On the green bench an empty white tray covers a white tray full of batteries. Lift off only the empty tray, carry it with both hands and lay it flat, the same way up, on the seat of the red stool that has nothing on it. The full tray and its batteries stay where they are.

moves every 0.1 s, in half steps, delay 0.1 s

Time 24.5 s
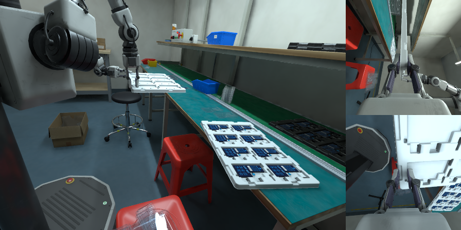C524 R453551434507600503594493533019e419429407 L429555511597500476500400500014e363481497

R498542498e502546502 L500540500e500548502
R498542496e502546502 L500540500e500548502
R498540496e500546502 L498540498e500548502
R498544496e501548506 L498544498e500550502
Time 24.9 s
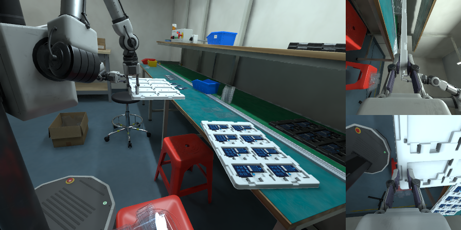C524 R453560434507600503594493533019e419438407 L429564511597500475500400500014e363491497

R498542498e502546504 L498540500e500548502
R498542498e502546502 L498540500e500548502
R498542498e502546504 L498542500e500548502
R498540496e502544502 L498540498e500546502
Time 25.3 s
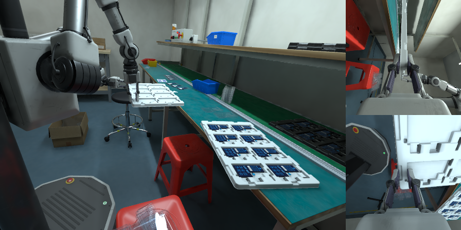C524 R453569434507600503594493533019e419447407 L429572511597500475500400500014e363499497

R498540498e502544502 L500538500e500546502
R498540498e502544502 L500538500e500546502
R498542498e502546504 L498540500e500548502
R498542498e502546502 L498542498e500548502
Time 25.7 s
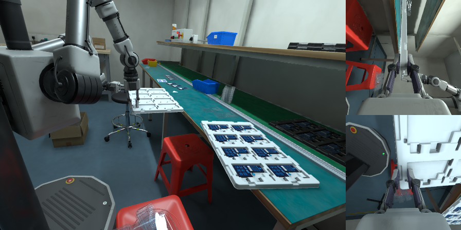C524 R453578434507600503594493533019e419455407 L429581511597500475501400500014e363508497

R498544498e504548504 L498544498e500550502
R500544496e504546504 L500542498e500550502
R500542498e502546504 L500542500e500548502
R498540498e500546502 L500540500e500548502
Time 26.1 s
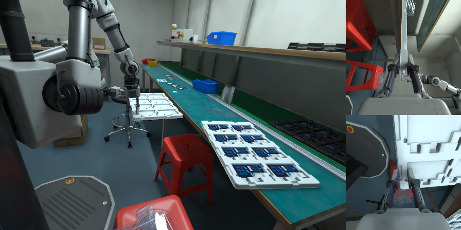C524 R453587434507600503594493533019e419464407 L429590511597500475501400500014e363517497

R498542498e500546504 L498542500e500548502
R498542498e502546502 L498540498e500548502
R498544498e504548504 L498544498e500550502
R498544498e502546504 L500544500e500550502
